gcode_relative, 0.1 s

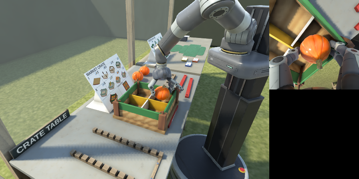R 403 -144 129, -6 3 -100, -99 11 6, 93, tips 0 -55 176, 30 56 178, 0 61 178, -30 125 157. Base. Camera 832 663 677, -25 -83 -51, -95 30 -2

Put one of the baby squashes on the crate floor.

G91 G1 X-0.1 Y-0.2 Z-12.7 A0.0 B0.0 C0.0 S77.7
